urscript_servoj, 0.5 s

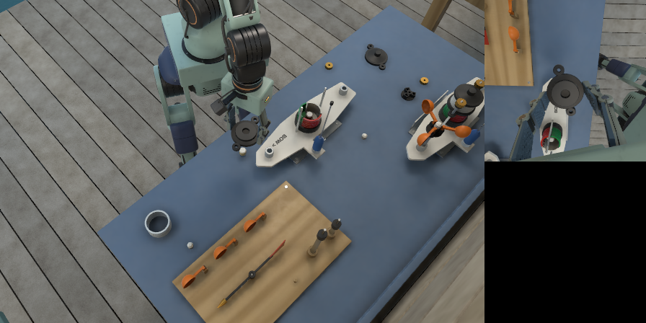R joints -24 0 -23 131 -1 49 51, 354 7 180, 1 -1 -100, -75 -66 0, 71. Torso joints 378. Base. Camera 852 -168 1004, -45 15 -88, 31 95 0
servoj([-0.4257, 0.0010, -0.3984, 2.2800, -0.0088, 0.8553, 0.8825])
rq_move(123)
set_torso([0.378])
set_base([0.000, 0.000, 0.0000])

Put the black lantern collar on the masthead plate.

servoj([-0.5726, -0.1189, -0.1685, 2.2979, -0.0299, 0.9593, 1.4280])
rq_move(141)
